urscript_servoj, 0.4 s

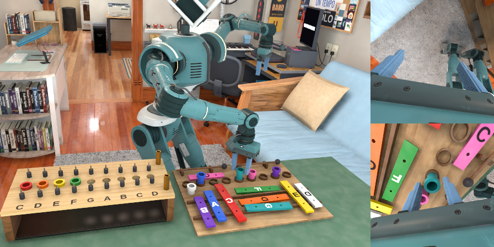R joints 83 50 -102 105 -100 74 -31, 440 -225 62, 1 0 -100, -100 5 -1, 43. L joints 29 112 -15 128 115 -90 29, 283 387 294, 0 0 -100, 0 -100 0, 110. Torso joints 392. Base. Camera 755 -1245 704, -44 80 -41, 86 51 6
servoj([1.4434, 0.8732, -1.7853, 1.8243, -1.7404, 1.2828, -0.5346]) # right
rq_move(155) # right
servoj([0.5068, 1.9627, -0.2701, 2.2341, 2.0023, -1.5633, 0.5101]) # left
rq_move(0) # left
set_torso([0.392])
set_base([0.000, 0.000, 0.0000])

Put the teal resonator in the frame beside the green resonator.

rq_move(199) # right
